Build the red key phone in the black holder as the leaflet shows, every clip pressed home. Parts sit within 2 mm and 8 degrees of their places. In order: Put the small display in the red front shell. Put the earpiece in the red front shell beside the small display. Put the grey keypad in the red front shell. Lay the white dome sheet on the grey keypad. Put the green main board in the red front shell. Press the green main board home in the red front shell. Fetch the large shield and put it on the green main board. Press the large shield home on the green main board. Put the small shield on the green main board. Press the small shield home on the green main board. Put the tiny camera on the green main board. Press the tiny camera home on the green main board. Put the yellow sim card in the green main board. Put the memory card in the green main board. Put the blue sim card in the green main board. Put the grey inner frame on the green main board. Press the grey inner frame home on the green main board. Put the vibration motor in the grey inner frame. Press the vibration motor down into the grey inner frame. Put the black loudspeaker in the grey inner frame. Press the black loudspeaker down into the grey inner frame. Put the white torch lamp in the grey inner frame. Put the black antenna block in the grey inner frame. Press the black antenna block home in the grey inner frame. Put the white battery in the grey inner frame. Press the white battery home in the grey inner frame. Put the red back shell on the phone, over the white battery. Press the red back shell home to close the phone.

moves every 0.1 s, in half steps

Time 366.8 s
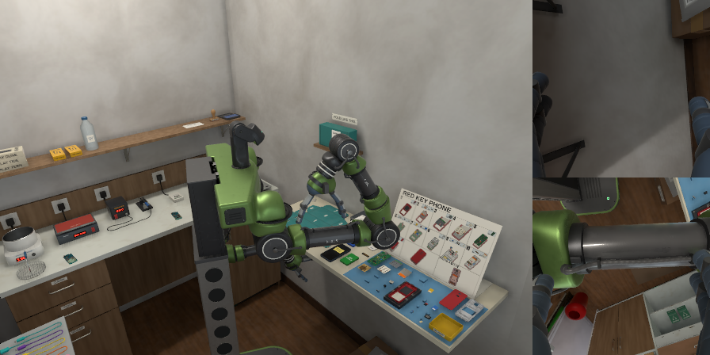C524 R537647508500600500597500523126t500425646i512574647m488574647e588670517 L542794626582554519447584488126t500575645i512426647m488426647e422743598

R498500500 L498500500
L480506499500498506500
L452516497497496514500
L416526495495494524500
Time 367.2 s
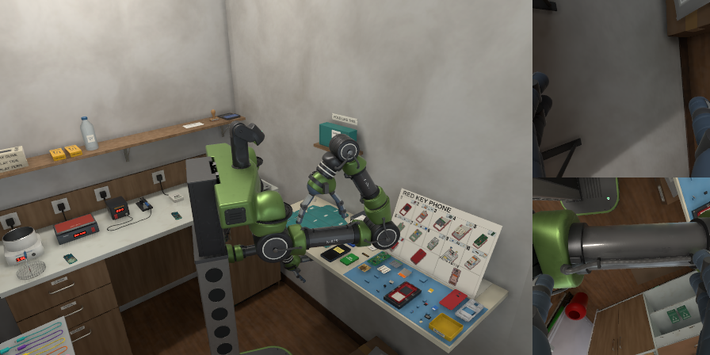C524 R537648508500600500597500523126t500425646i512574647m488574647e588670517 L539795625580557519444582487126t500575645i512426647m488426647e421742598

R496498500 L384534491492492532500
L357536484490490539500
L341534479487488545500
L335528472485486547500
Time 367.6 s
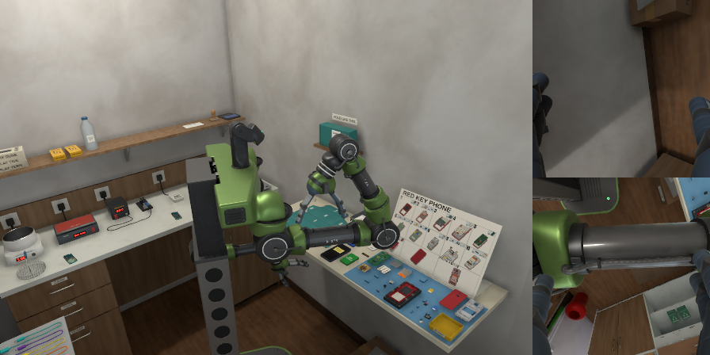C524 R537647508500600500597500523126t500425646i512574647m488574647e588670517 L518801623566573519430568479126t500575645i512426647m488426647e413735593

L336522468485486547500
L350514465486488541500
L370506466488490537500
L403502474490492527500
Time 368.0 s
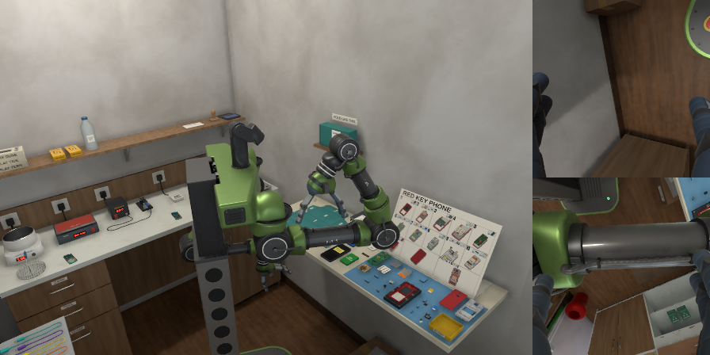C524 R537647508500600500597500523126t500425646i512574647m488574647e588670518 L497804619549585517420552471126t500575645i512426647m488426647e405726585

hold
L472500492
hold
hold
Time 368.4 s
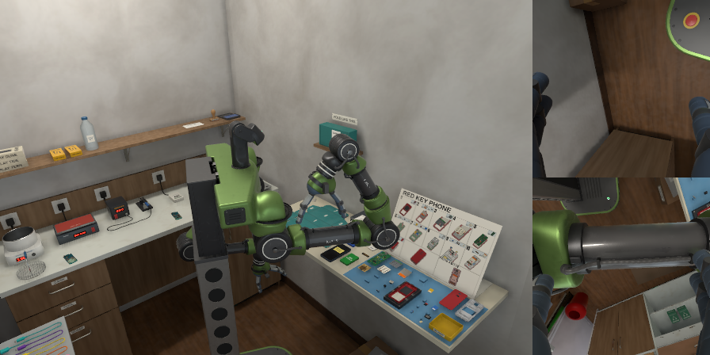C524 R537647508500600500597500523126t500425646i512574647m488574647e588670517 L490804616542589516417545468126t500575645i512426647m488426647e403723583

hold
hold
R498498500 L498496500
R498492500e500492500 L498492500e500492498
R498482500e500482500 L498482500e500482498
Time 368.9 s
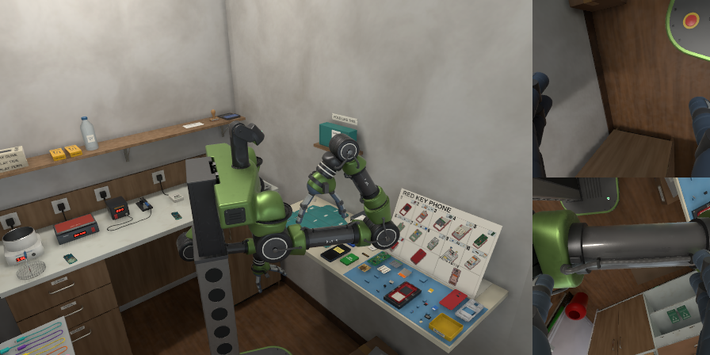C524 R537647508500600500597500523126t500425646i512574647m488574647e588670517 L490804616542589516417545468126t500575645i512426647m488426647e403723584

R496470500e500470500 L498472500e500470500
R496460500e500460498 L498460500e500460500
R496450500e500450498 L498450500e500452500
R498440500e500440500 L498440500e500446500
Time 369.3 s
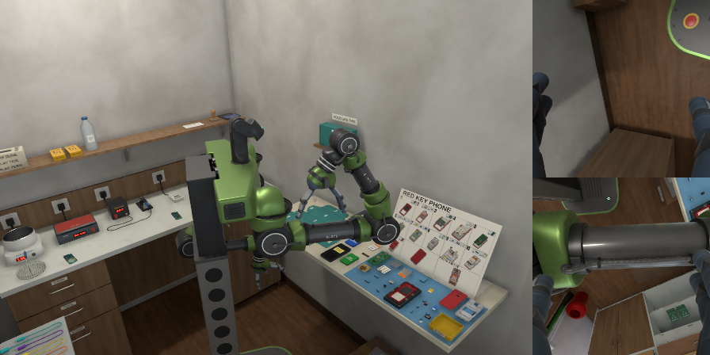C524 R537642508500600500597500523126t500425646i512574647m488574647e588665517 L490798616542589516417545468126t500575645i512426647m488426647e403718583

R498432500e500434500 L500432500e498442500
R498432500e500432500 L500432500e498440500
R496434500e500434500 L498434500e500440500
R496440500e500440500 L498442500e500442500
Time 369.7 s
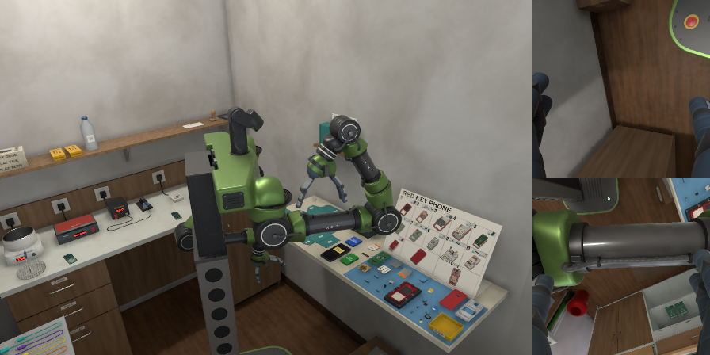C524 R537632508500600500597500523126t500425646i512574647m488574647e588655517 L490788616542589516417545468126t500575645i512426647m488426647e403709583

R496442500e500442500 L498442500e500442500
R498442500e500442500 L498442500e500442500
R498444500e500444500 L498442500e500442500
R498440500e500442500 L498442500e500442500
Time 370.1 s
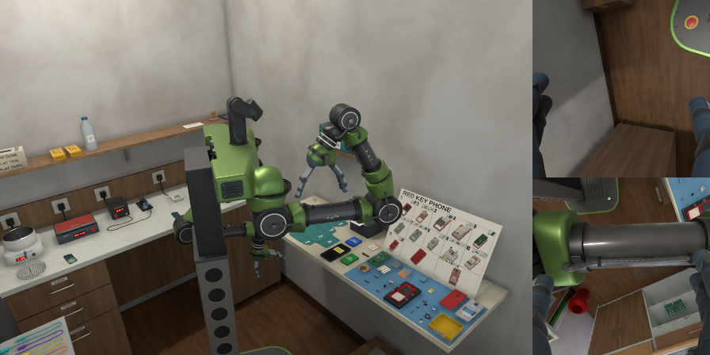C524 R537623508500600500597500523126t500425646i512574647m488574647e588646517 L490779616542589516417545468126t500575645i512426647m488426647e403700583

R496442500e500442500 L498442500e500442500
R496442500e500442500 L498444500e500442500
R496444500e500444500 L498444500e502442500
R498442500e500442500 L498442500e500442500
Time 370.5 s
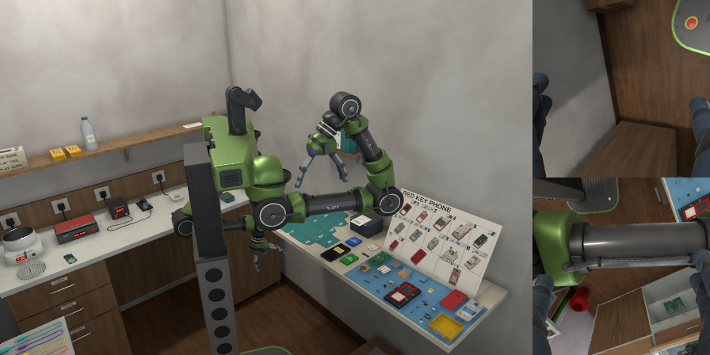C524 R537614508500600500597500523126t500425646i512574647m488574647e588637517 L490771616542589516417545468126t500575645i512426647m488426647e403691583

R498442500e500442500 L500440500e500442500
R498442500e500442500 L500442500e500442500
R496438500e500440500 L498440500e500440500
R496440500e500440500 L498442500e500440500
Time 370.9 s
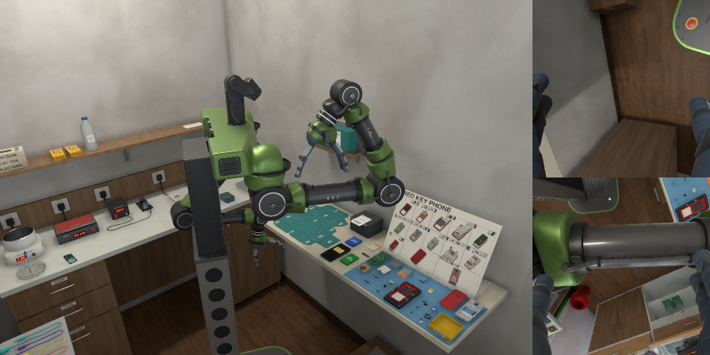C524 R537606508500600500597500523126t500425646i512574647m488574647e588628517 L490762616542589516417545468126t500575645i512426647m488426647e403683583

R496438500e500438500 L498438500e500440500
R496442500e500442500 L498442500e500440500
R498440500e500442500 L498440500e500440500
R498440500e500440500 L498440500e500440500
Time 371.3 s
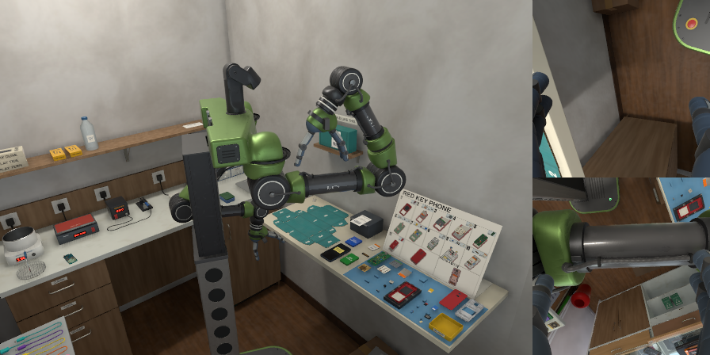C524 R537597508500600500597500523126t500425646i512574647m488574647e588619517 L490753616542589516417545468126t500575645i512426647m488426647e403674583

R498440500e500440500 L498440500e500440500
R496438500e500438500 L498438500e500440500
R496440500e500440500 L498440500e500440500
R496438500e500438500 L498438500e500440500
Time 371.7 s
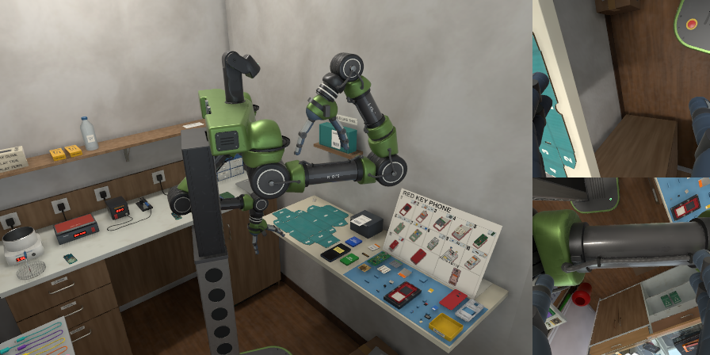C524 R537587508500600500597500523126t500425646i512574647m488574647e588610518 L490744616542589516417545468126t500575645i512426647m488426647e403664583

R496440500e500440500 L498440500e500440500
R496440500e500440500 L498440500e500440500
R498440500e500442500 L498442500e500440500
R498444500e500444498 L498444500e500442500
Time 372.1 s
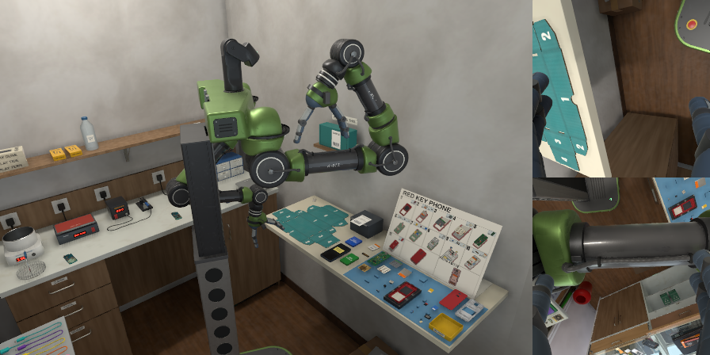C524 R537580508500600500597500523126t500425646i512574647m488574647e588601518 L490736616542589516417545468126t500575645i512426647m488426647e403655583

R498448500e500450498 L498450500e502444500
R496458500e500458498 L498458500e502450500
R496468500e500468500 L498468500e502460500
R496480500 L498478500
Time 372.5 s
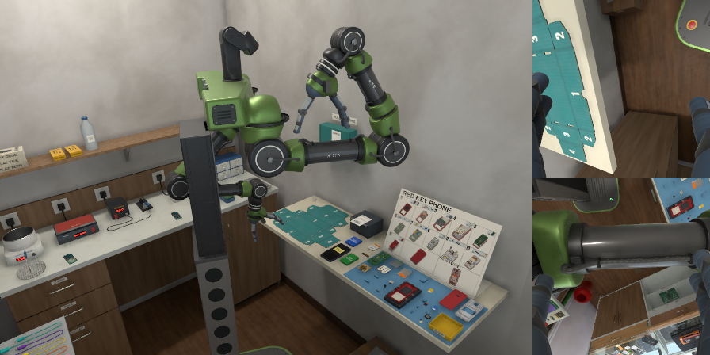C524 R537572508500600500597500523126t500425646i512574647m488574647e588594517 L490729616542589516417545468126t500575645i512426647m488426647e403648583

hold
hold
hold
L498498500
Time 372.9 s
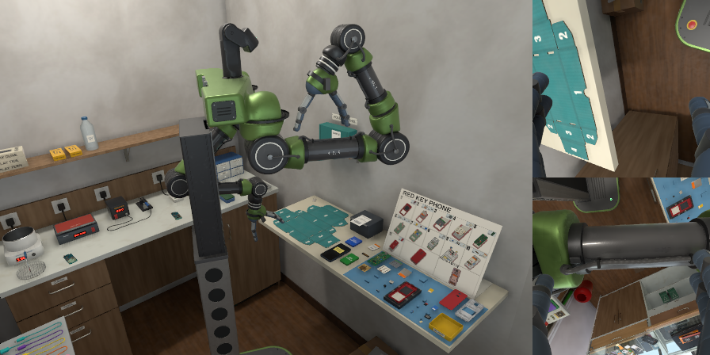C524 R537570508500600500597500523126t500425646i512574647m488574647e588593517 L490727616542589516417545468126t500575645i512426647m488426647e403646583

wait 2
B500499501
B503494510
B509485526
B516476545
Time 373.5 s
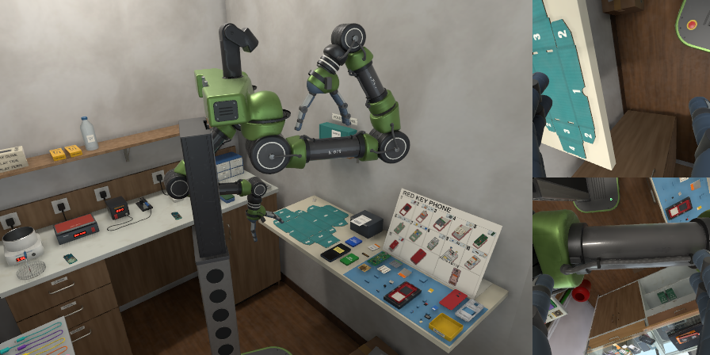C524 R539570509500600500597500526126t500425646i512574647m488574647e591593519 L489727616542589517418545465126t500575645i512426647m488426647e404646580

B522468559
B525463567
B526460571
R506500498 B525462569
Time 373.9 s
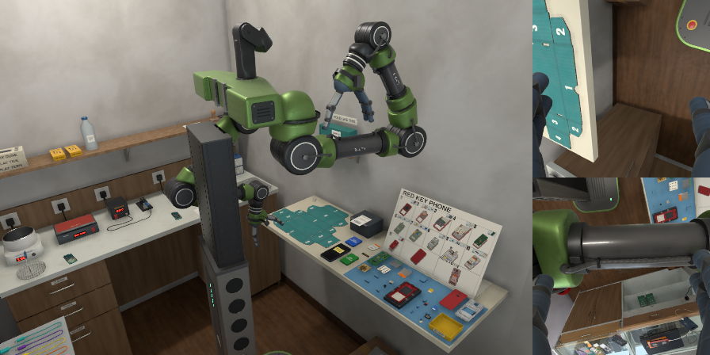C524 R560570510500600500591500542126t500425646i512574647m488574647e608593531 L491727607538589525425545451126t500575645i512426647m488426647e412646557

B523466562
B518473550
B512482535
B505492517
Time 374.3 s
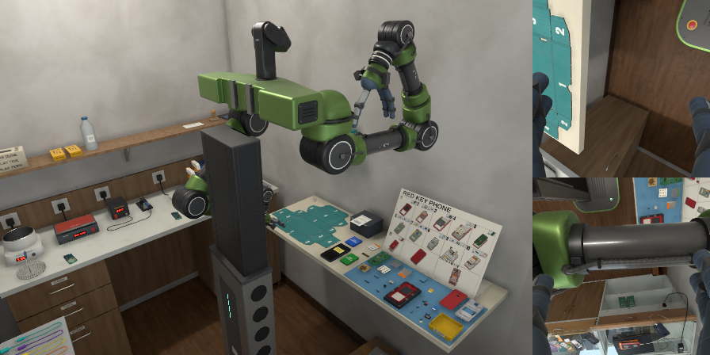C524 R576571516499600500583501556126t500425646i512574647m488574647e619593544 L493727601534589530433545441126t500575645i512426647m488426647e423646539

hold
hold
hold
hold
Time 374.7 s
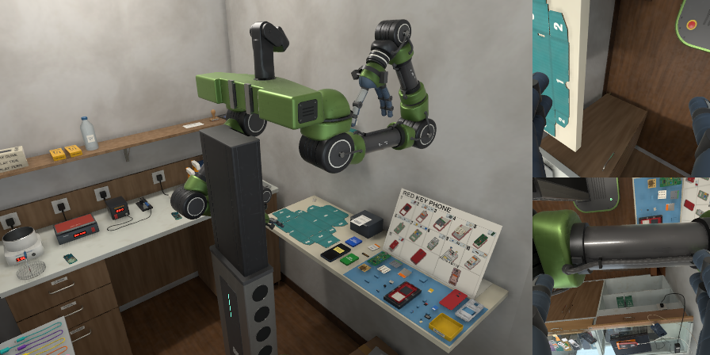C524 R574570517500600500583500556126t500425646i512574647m488574647e620593544 L491727601534589530434545440126t500575645i512426647m488426647e423646539

hold
hold
hold
hold
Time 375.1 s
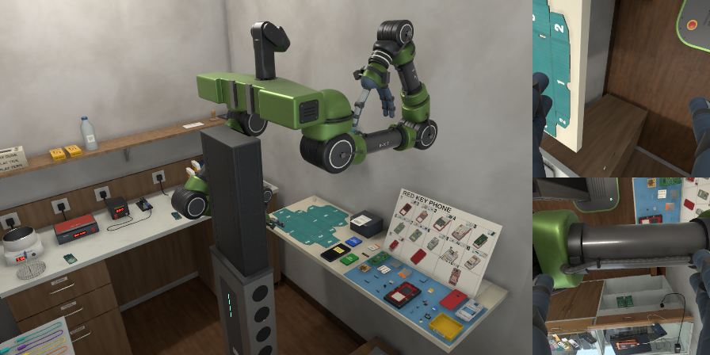C524 R576570516500600500583500556126t500425646i512574647m488574647e620593544 L492727601534589530434545440126t500575645i512426647m488426647e423646539

hold
hold
hold
hold
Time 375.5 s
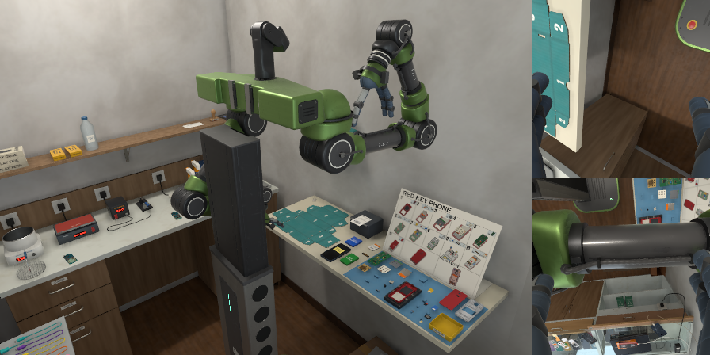C524 R575570517500600500583500556126t500425646i512574647m488574647e620593544 L492727601534589530434545440126t500575645i512426647m488426647e423646539

hold
hold
hold
R496500496496500502500
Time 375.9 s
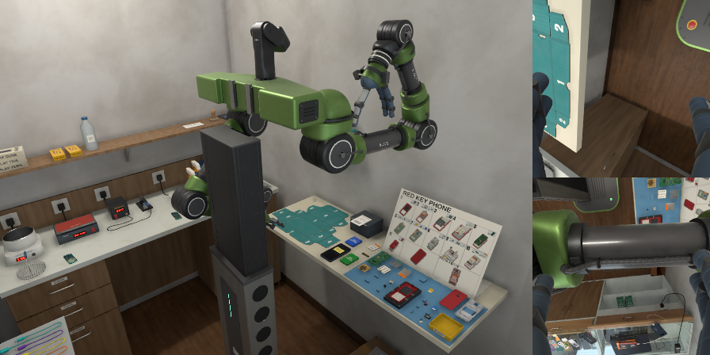C524 R576570517500600500583500556126t500425646i512574647m488574647e620593544 L492727601534589530434545440126t500575645i512426647m488426647e423646539

R496500492494502506500
R499500488489502509500
R501500486485502513500
R503500482481502515500
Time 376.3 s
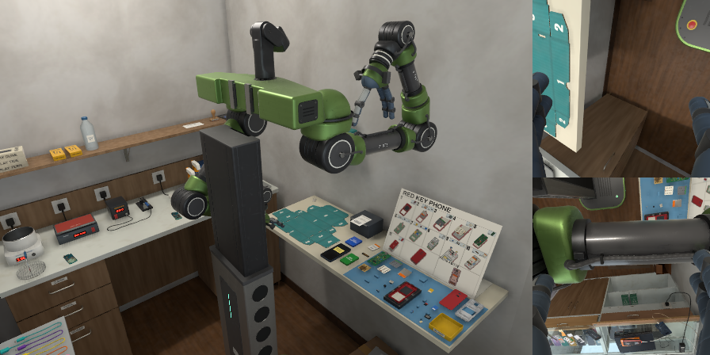C524 R575570516497600497583504555126t500425646i512574647m488574647e620595543 L492727601534589530434545440126t500575645i512426647m488426647e423646539

R503498480477502519500
R503498478475502521500
R503496478471502524500
R503496476468502526500
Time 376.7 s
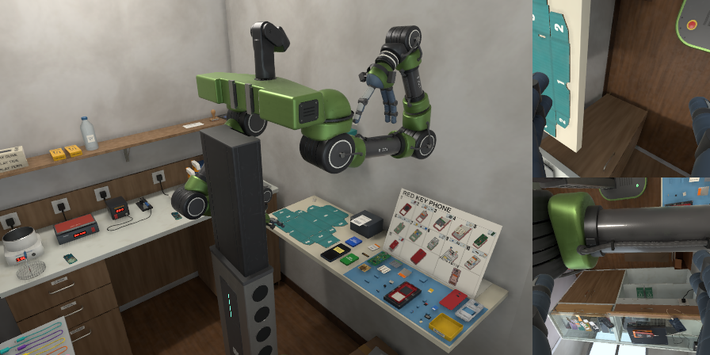C524 R576570512486598483582521553126t500425646i512574647m488574647e619602543 L492727601534589530434545440126t500575645i512426647m488426647e423646539

R503496476464502530500
R501496478462502532500
R499496480460500534500
R497496484458498536500
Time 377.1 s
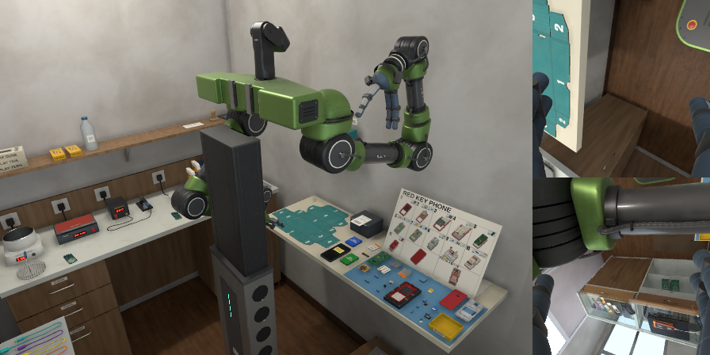C524 R577569508470589465578544546126t500425646i512574647m488574647e617613542 L492727601534589530434545440126t500575645i512426647m488426647e423646539

R493496488456498538500
R488494491454498539500
R484492495454496539500
R484490499452494541500
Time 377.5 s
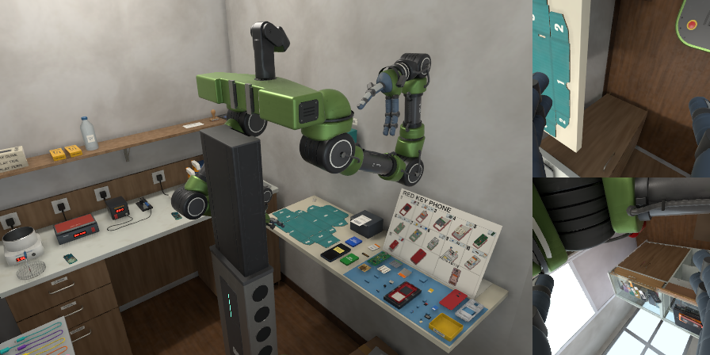C524 R575568506455571446566568533126t500425646i512574647m488574647e611627542 L492727601534589530434545440126t500575645i512426647m488426647e423646539

R484488505450492541500
R487484509445492543500
R491482516441490545500
R495480520439488547500
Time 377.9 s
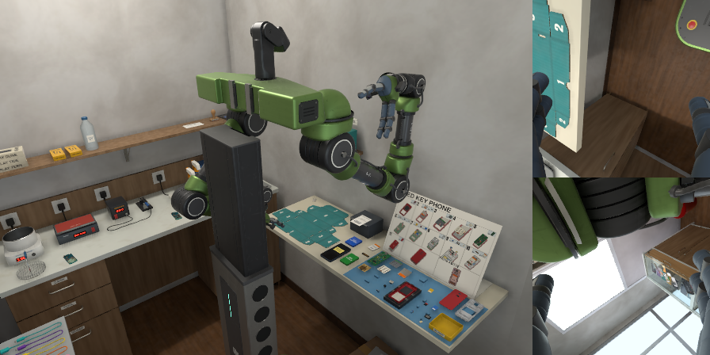C524 R573566507445542428548587514126t500425646i512574647m488574647e600642541 L492727601534589530434545440126t500575645i512426647m488426647e423646539

R500480526437484546500
R508480535435482548500
R514480543433480548500
R519484551431478550500
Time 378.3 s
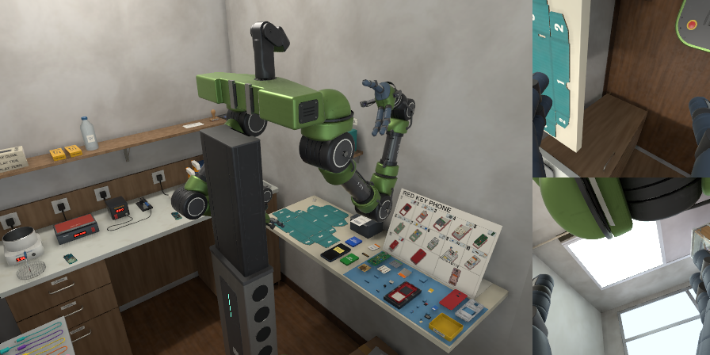C524 R574562512447501416525596486126t500425646i512574647m488574647e585658536 L492727601534589530434545440126t500575645i512426647m488426647e423646539

R525490560429476550500
R530498568427474552500
R536508578427472554500
R537518586427472554500
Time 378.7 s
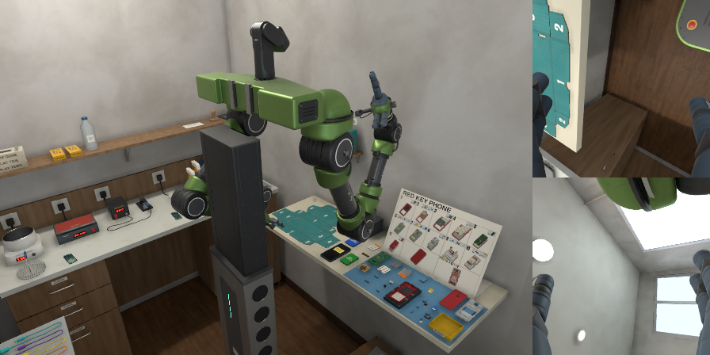C524 R579559522464456418504588452126t500425646i512574647m488574647e567671525 L492727601534589530434545440126t500575645i512426647m488426647e423646539

R539532592425470556500
R538548598425468556500
R538564604423468558500
R534582604423468558500
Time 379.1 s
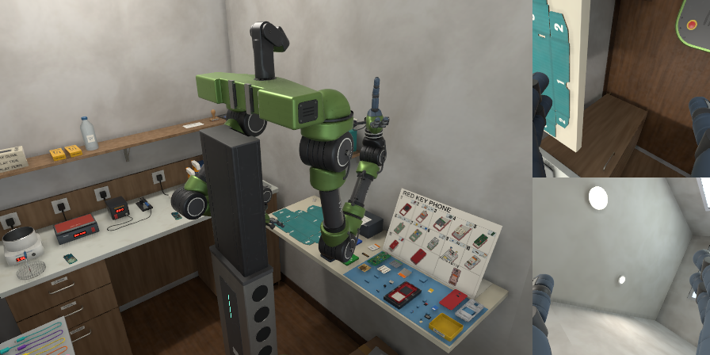C524 R586564537494421439493561421126t500425646i512574647m488574647e549679509 L492727601534589530434545440126t500575645i512426647m488426647e423646539

R530600604422468560500
R522620599422468560500
R515638593422470562500
R507654585422472562500
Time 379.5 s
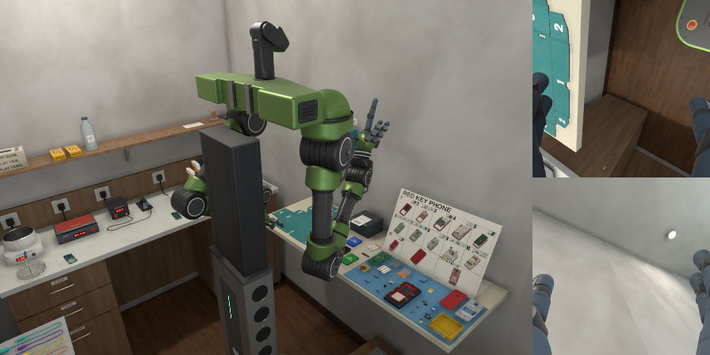C524 R591580554528407477494522403126t500425646i512574647m488574647e533679487 L492727601534589530434545440126t500575645i512426647m488426647e423646539

R498668572422474562500
R489684557418478561500
R481704545412482559500
R478730529399492556500
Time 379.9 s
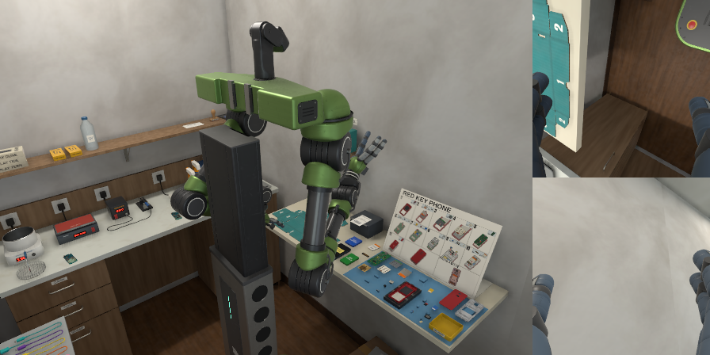C524 R591607565557420520506480402126t500425646i512574647m488574647e522672463 L492727601534589530434545440126t500575645i512426647m488426647e423646539

R483750515385506543500
R496752500371520521500
R516740493360530490500
R541718490356530466500
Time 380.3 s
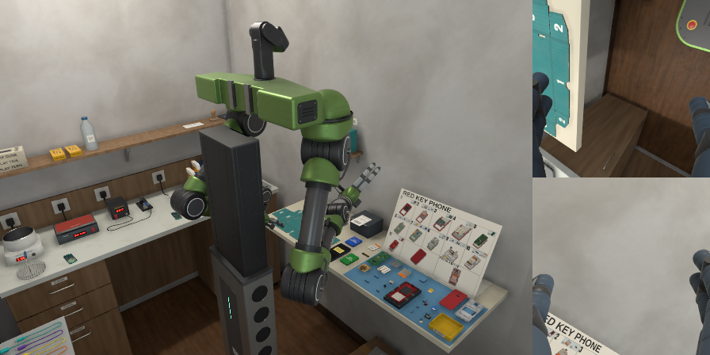C524 R589645567570455556507427432126t500425646i512574647m488574647e516663446 L492726601534589530434545440126t500575645i512426647m488426647e423646539

R554694495357522452500
R562668498365512450500
R562648498374504455500
R558634495384496463500
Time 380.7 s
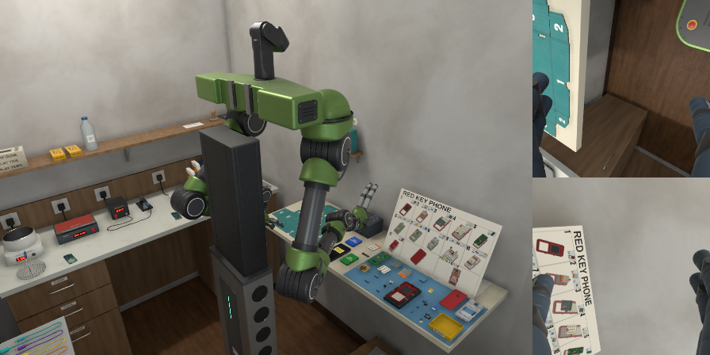C524 R596670567568480570482402489126t500425646i512574647m488574647e514665452 L492727601534589530434545440126t500575645i512426647m488426647e423646539

R555626489389490472500
R551620481395486480500
R546616473399484486500
R542612464404482492500
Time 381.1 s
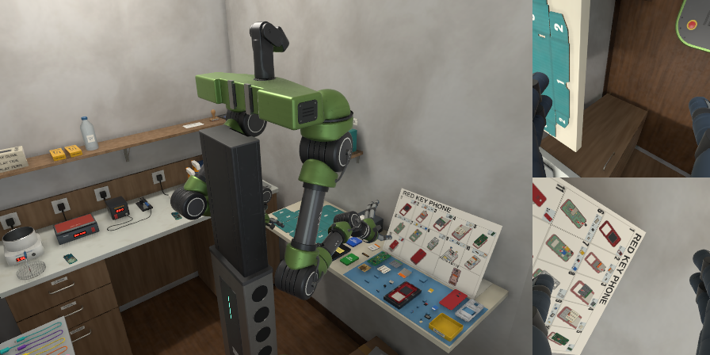C524 R605693565563516576464419547126t500425646i512574647m488574647e514670461 L492727601534589530434545440126t500575645i512426647m488426647e423646539

R536608458408482499500
R531602450412480505500
R525596443415480511500
R520586437421480515500
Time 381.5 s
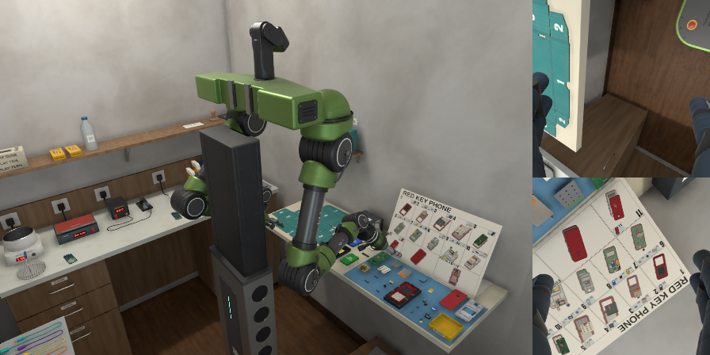C524 R610710558555550567457448574126t500425646i512574647m488574647e515673469 L492727601534589530434545440126t500575645i512426647m488426647e423646539

R514580433427482520500
R508570430431482522500
R504562430436482524500
R500554430440482527500
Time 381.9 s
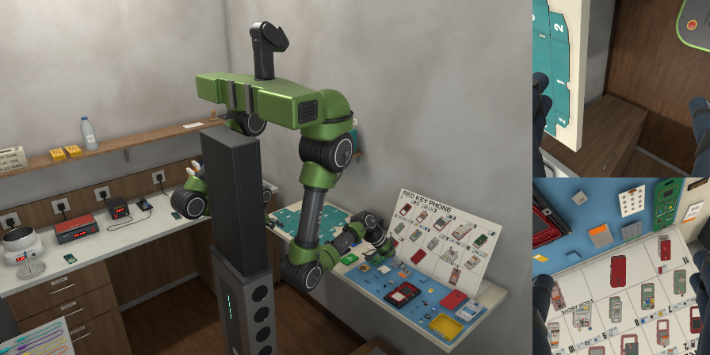C524 R612721549545574550454471584126t500425646i512574647m488574647e518675476 L492727601534589530434545440126t500575645i512426647m488426647e423646539

R496546434446484529500
R494538436450484529500
R491530439456486530500
R489524441460486528500
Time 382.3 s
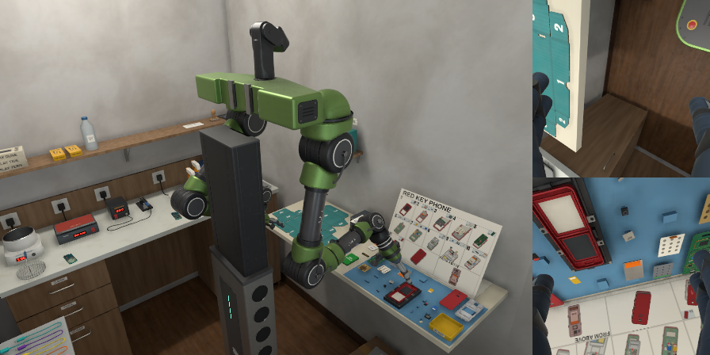C524 R611728538529591530449489585126t500425646i512574647m488574647e521677481 L492727601534589530434545440126t500575645i512426647m488426647e423646539

R487518447464488528500
R487514451468490526500
R488510457473490524500
R488508461477492521500
